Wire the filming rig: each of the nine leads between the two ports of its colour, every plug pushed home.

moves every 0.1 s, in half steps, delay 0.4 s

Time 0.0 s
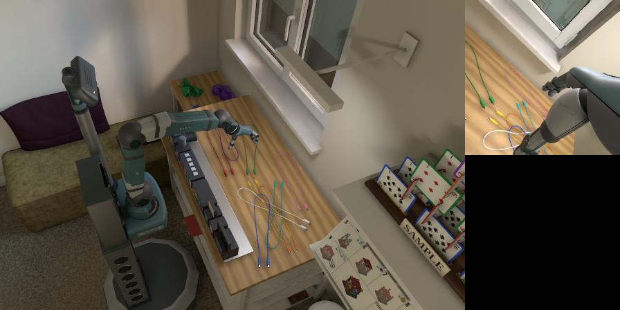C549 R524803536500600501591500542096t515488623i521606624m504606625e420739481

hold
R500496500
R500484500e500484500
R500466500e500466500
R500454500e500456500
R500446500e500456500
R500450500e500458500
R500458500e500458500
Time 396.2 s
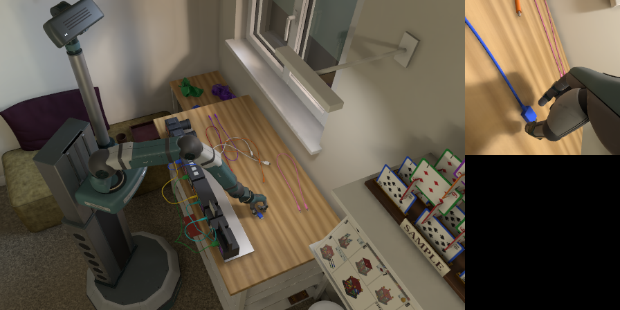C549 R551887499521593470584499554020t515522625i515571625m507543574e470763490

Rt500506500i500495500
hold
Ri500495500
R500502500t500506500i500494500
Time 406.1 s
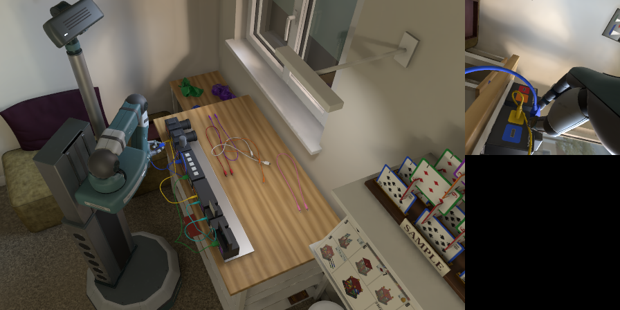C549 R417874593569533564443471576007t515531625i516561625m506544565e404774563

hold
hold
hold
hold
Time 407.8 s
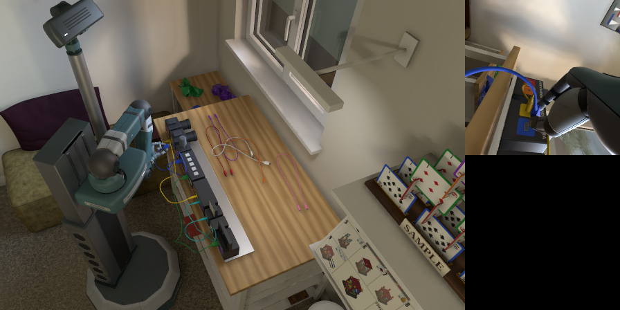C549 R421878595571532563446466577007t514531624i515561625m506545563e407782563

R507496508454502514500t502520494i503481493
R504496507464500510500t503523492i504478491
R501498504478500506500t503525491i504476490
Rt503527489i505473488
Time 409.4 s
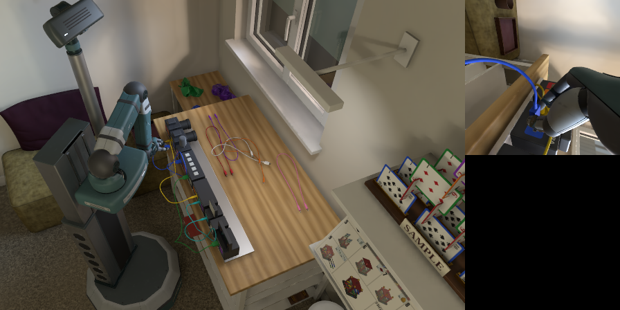C549 R423879597565565540449498586007t518531624i516561625m506546562e407754559

R515498511489498494500t499513496
R515498511490498495500
R511500506
R508500503
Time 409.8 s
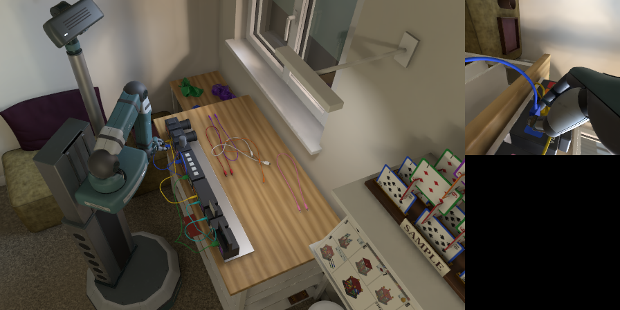C549 R424878598566565539449501586007t517531624i516561625m506546562e407753559

R508500503t500515496i502485495m500499501
R510500505500502500500t501518495i503483494
R511500506t501521493i503480492
R511500509t502524491i504479491
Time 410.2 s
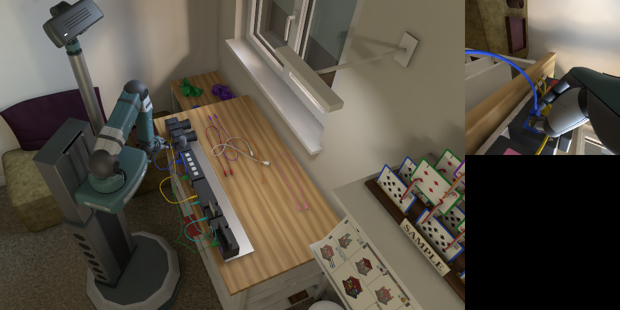C549 R426878599567565536448507585007t516531624i516561625m506546562e408751558

R512500511t502527489i504477490
Rt502529489i504476490
R511500509
hold
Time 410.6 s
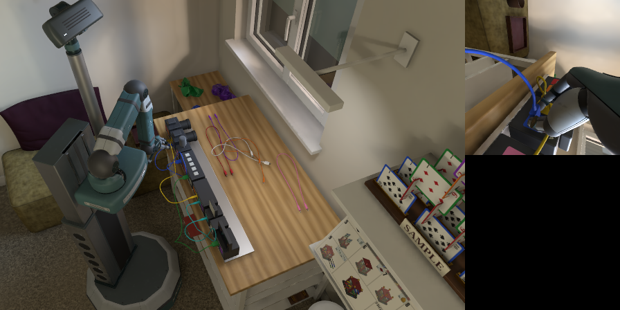C549 R427878599567565535448507585007t516531625i516559624m507545563e409751557

hold
R505500506
R500500503
R496502501
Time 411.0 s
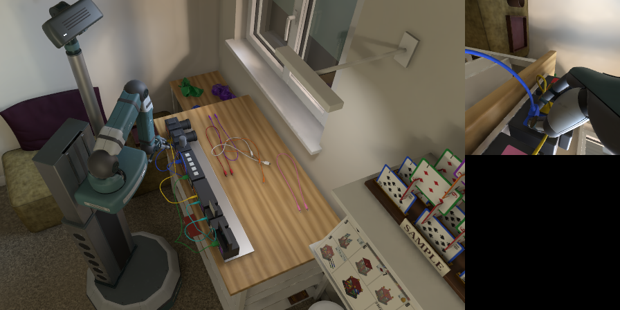C549 R427878599567565535449508585006t516530625i519558625m507545563e409750557

R493502498501500502500t505529488
R493500498
Rt507525490i501478490
Rt507517495i499484494m500501499
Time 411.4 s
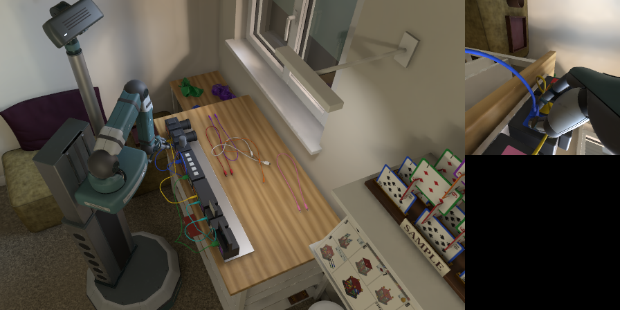C549 R427878599567565535448507585006t514531625i519559625m507545563e409750557

Rt507512497i500488496
Rt503513496i502488496
hold
Rt499513496
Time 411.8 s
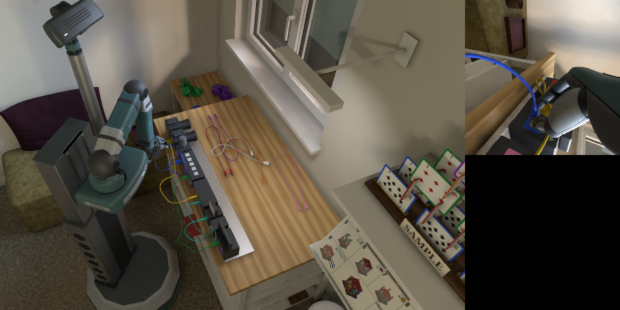C549 R426878599567566535448506585005t513532624i518560625m507545563e408751557

hold
hold
R498498501496500501500
R500498503
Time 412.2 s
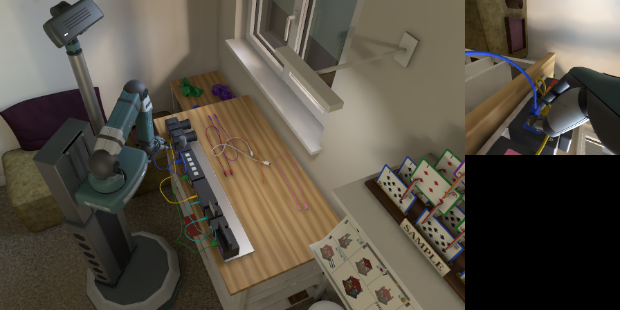C549 R426878599567566535448506585007t518531624i515561625m507546562e408751557

R503498503
R504500502498502501500
R505500503
R507500505
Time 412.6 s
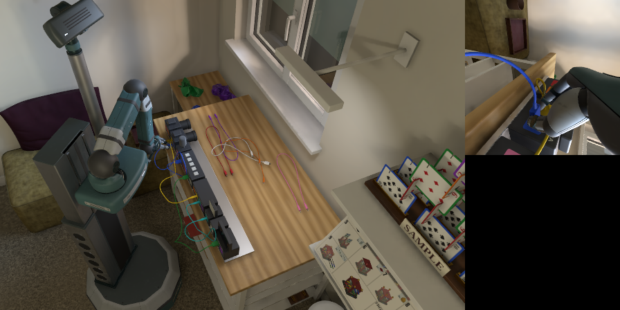C549 R426878599566567534448508585007t517531624i515561625m507546562e408750557

R508500503t500515496i503484495m500499501
R510500505500502500500t499518494i503482493
R511500506t499521493i503480492
Rt500524491i504478490
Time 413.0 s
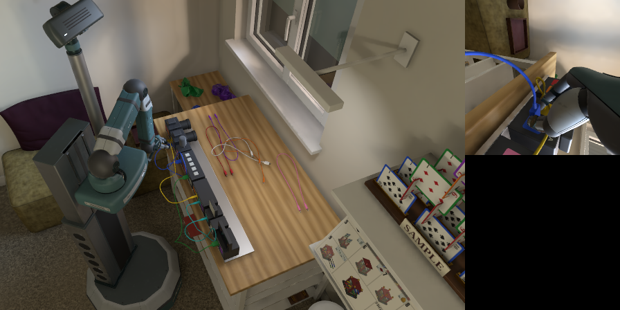C549 R426878599566567533449508585007t517531624i515561625m507546562e408749557

Rt501527490i505476490
R508500506t501529489i502475489
hold
Rt505528489
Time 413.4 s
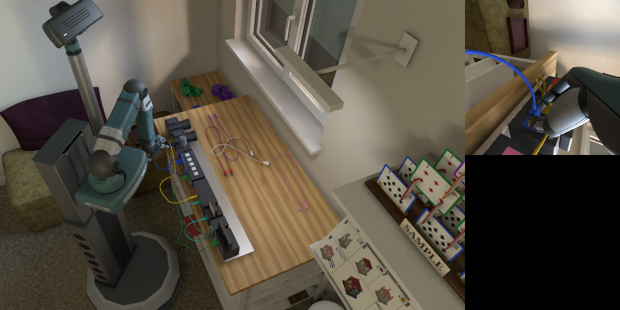C549 R427878599566568533449508586006t516531624i516559625m507545563e408749557

hold
hold
hold
hold
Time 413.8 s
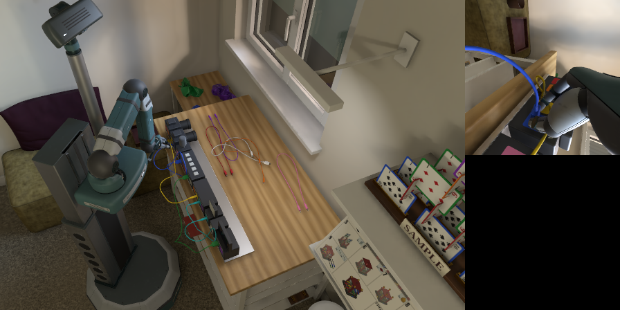C549 R427878599566568532449508586006t514531624i516559625m507545563e409749557

hold
hold
Rt501528489
hold
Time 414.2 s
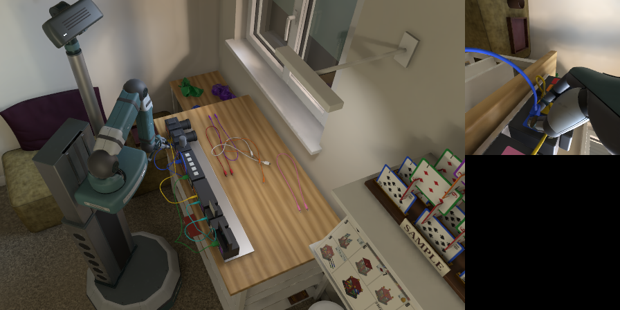C549 R427878599566568532449508586006t516531625i516559625m507545563e409749557

hold
hold
hold
hold
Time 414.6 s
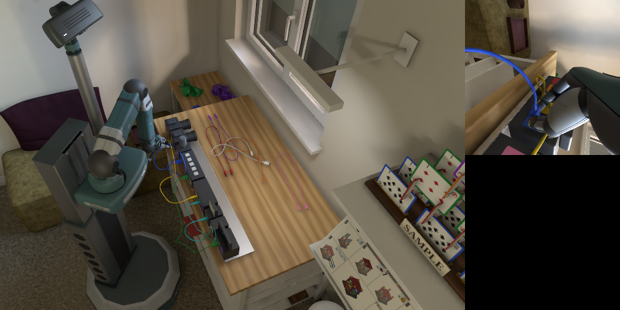C549 R427878599566568532449508586006t516531625i516559625m507545563e409749557

R501500504
R496500501503500500500
R495502497
R493500495500498500500
R493500495t502521493i503481493m500501499
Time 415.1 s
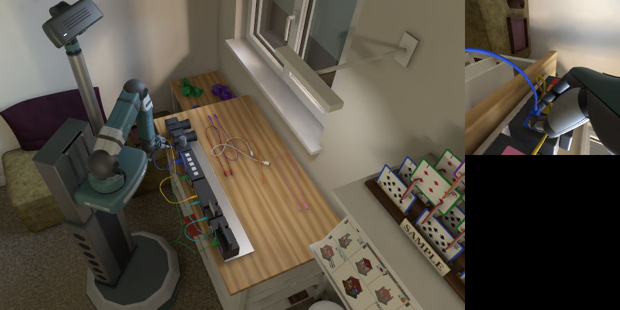C549 R427878599566568532449508586006t516531625i516559625m507545563e409749557

Rt502513496i502488496
hold
hold
hold
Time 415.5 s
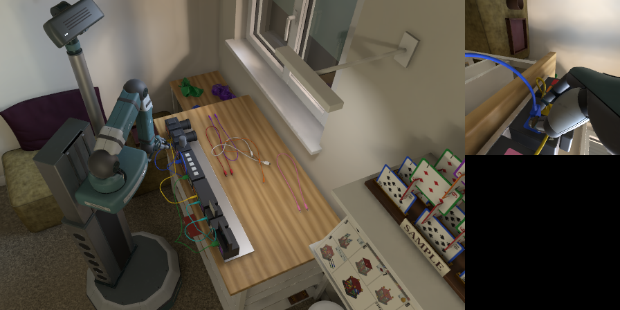C549 R426878599566568533449507586006t514531624i516560625m507545563e408749557

R502500499509508508500
R504500499515514514500
R504500499511510512500
R504500499504504505500
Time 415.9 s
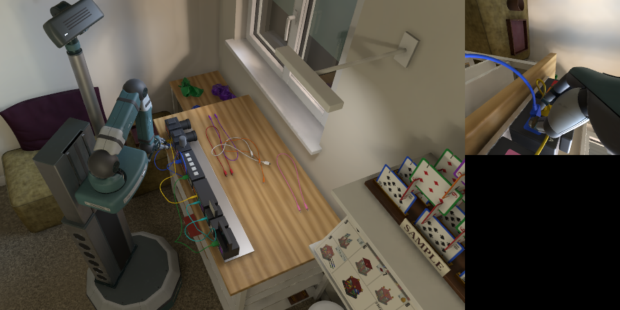C549 R425878599566568533448508585007t514531624i515561625m507546562e408749557

hold
hold
R501498502
hold
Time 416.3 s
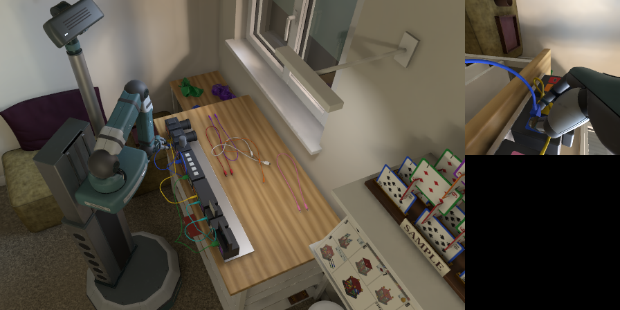C549 R426878598563570534454498589007t514531624i515561625m507546562e409751557

hold
R502500499500500500500
R503500500
R504500502
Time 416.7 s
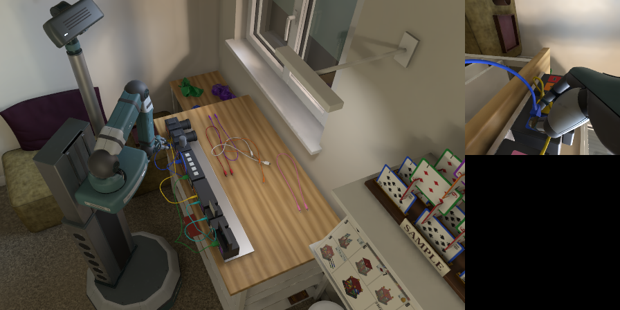C549 R426878599563570534455498589007t514531624i515561625m507546562e409751557

R504500502
R505500503t502514496i503486495m500499501
R505500503500500500500t502517495i503483494
Rt502520494i503481492
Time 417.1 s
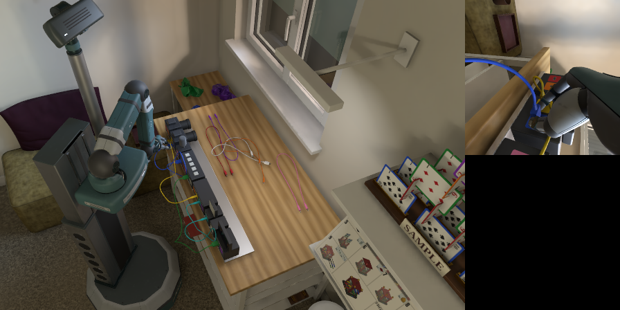C549 R426878599563570534455498589007t514531624i516561625m507546562e409751557

Rt502522493i503478491
Rt502525491i504476489
Rt502527489i504474488
hold
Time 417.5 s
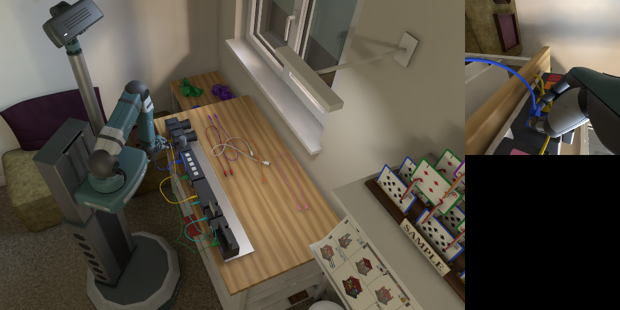C549 R427878599563570533455498589006t515531624i517561625m507545563e409751557

hold
Rt503527490
Rt503529488i504472486
R505500503502500499500t505537482i506464480
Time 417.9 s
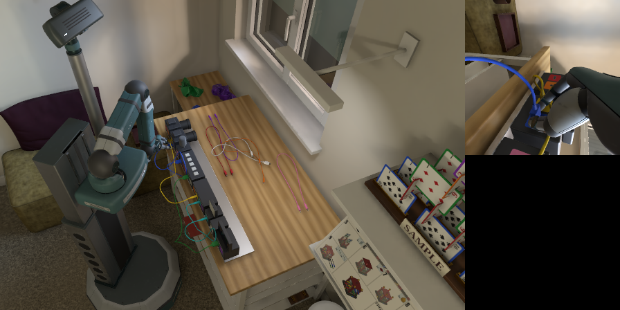C549 R427878599563570533455498589006t515532624i516560625m507545563e409751557

R508500506503502500500t505539481i506463479
hold
R507500505
R508500506
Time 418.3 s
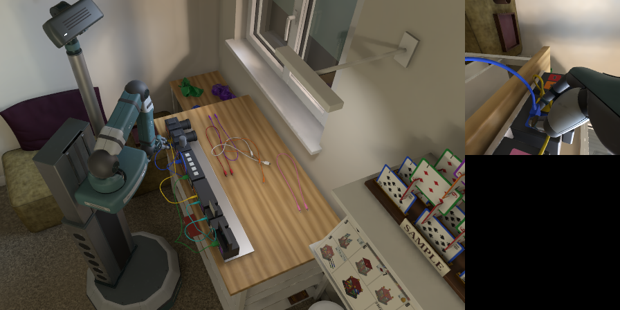C549 R427878599563570533455498589006t515532624i517560625m507545563e409751557

R509500508
R509500508
R512500508
hold
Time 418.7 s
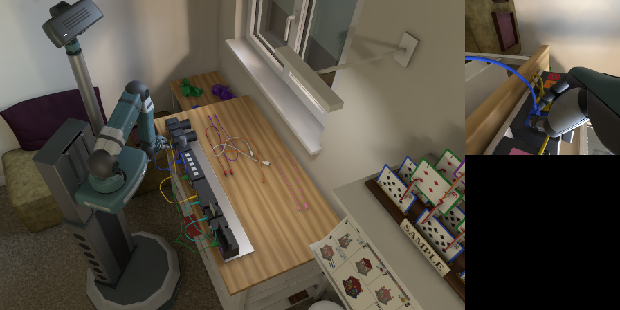C549 R427878599564570533456497590005t515532624i517560625m507545563e410751557

R511502509502500499500t505539480
hold
R508502506
hold
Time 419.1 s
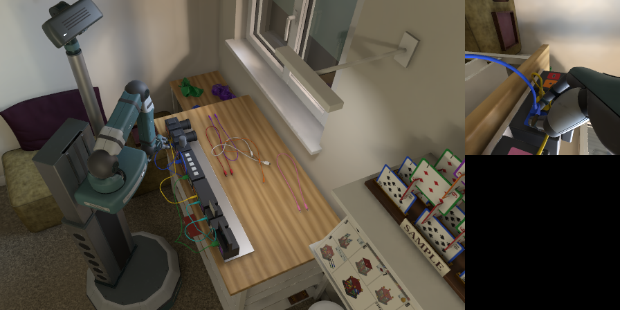C549 R428878599564570533456498590005t515532624i517560625m507545563e410751557

hold
R512502508503498495500
R516502510505498490500
R519502510
R518500508
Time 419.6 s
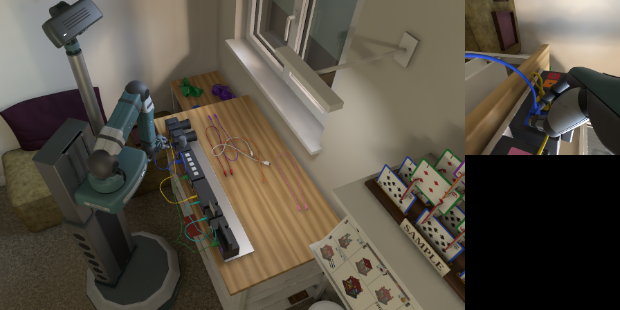C549 R428878599564569533456498590005t516533624i517560625m507545563e410751557

R518500508
R519500510502502499500
R519500510
hold
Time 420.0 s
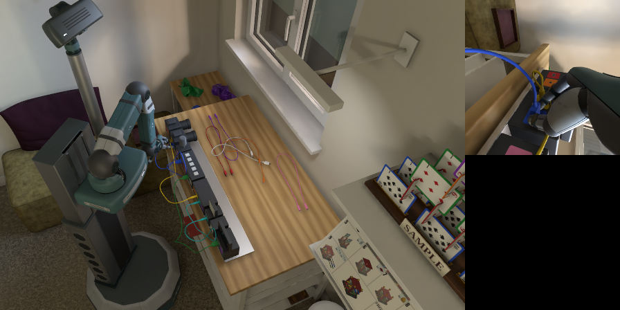C549 R429878600566566535455498589004t518534624i517561625m507545563e411752557

R508502506502500499500
R500502503502498499500
R498502501
hold
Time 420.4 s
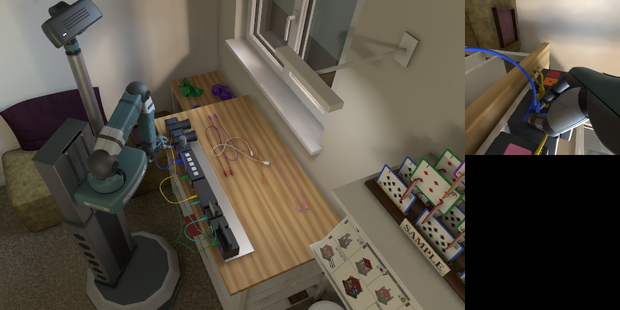C549 R430878600566566535455498589004t520535623i517562626m507545563e411752557

hold
R500500500500500500500 B500500500
hold
hold
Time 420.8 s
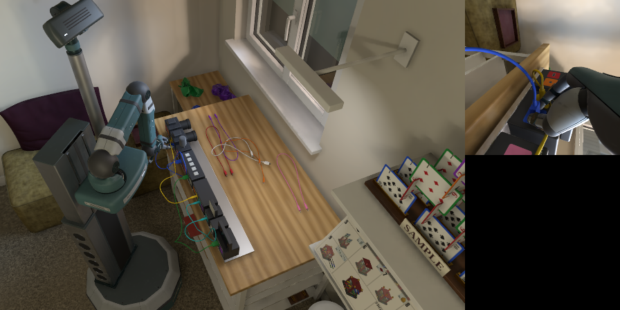C549 R429878600566566536454498589004t519535623i516562626m507545563e411752557

hold
R500500500
hold
hold
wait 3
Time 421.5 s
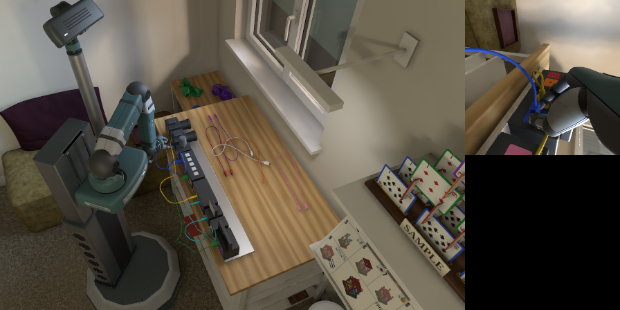C549 R429878600566566536454498589004t518535623i516562626m507545563e410752557

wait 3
Rt501522492i503477491
Rt500502499i500498499
Rt500498500i501502500
Rt500496500i501504500
Rt499495500i500504500m500500502
Rt498494501m500499506
Ri499501500m500498507
Rt498498501m500499507
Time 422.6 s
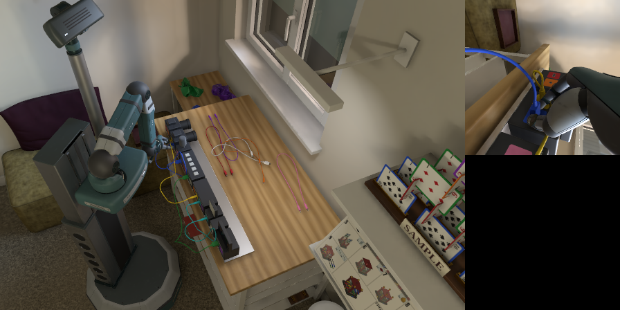C549 R429878600566566536454498589007t518532624i516565626m507545563e410752557

R496500498m500499504
R490498495500498500500
R479494492500496500500m500500502
R466488485500494500500
